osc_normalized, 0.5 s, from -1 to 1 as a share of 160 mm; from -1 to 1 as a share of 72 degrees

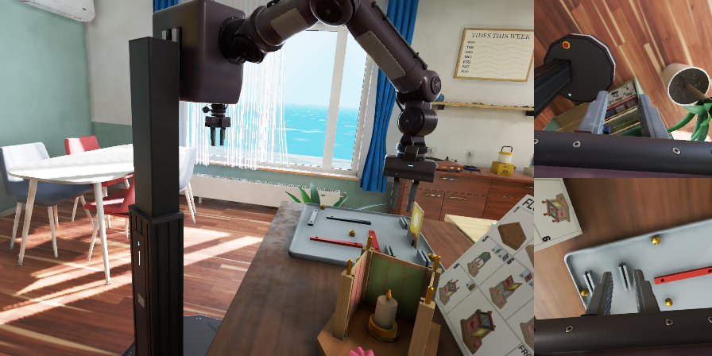R 229 -630 190, 0 0 -100, -40 92 0, 24. L 298 236 217, 0 0 -100, 100 1 0, 36. Base. Camera -528 -886 422, 70 67 -25, 70 -71 7

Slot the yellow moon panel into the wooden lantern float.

[0.859, 0.109, -0.075, -0.002, 0.002, 0.074, 0.56, 0.000, 0.000, 0.000, 0.000, 0.000, 0.000, 0.34, 0.000, 0.000, 0.000]
